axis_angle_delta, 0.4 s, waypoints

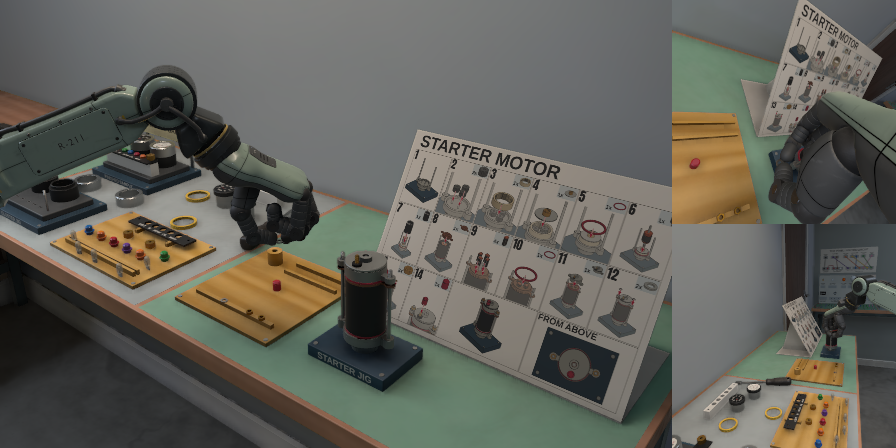R 585 177 134, 3 1 -100, 97 23 4, 0, tips 23 43 128, 25 66 131, 8 53 79, -13 50 70. Base. Camera 764 -689 580, -10 90 -42, 99 11 -1

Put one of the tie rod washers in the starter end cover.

position: 5.4 -2.6 1.9; rotation: 0.00 0.01 1.00 21.5; thumb: 0.0 0.2 -0.1; index: 0.1 -0.3 -0.2; middle: 0.0 0.0 0.0; ring: 0.0 0.0 0.0
base: 0.0 0.0 0.0
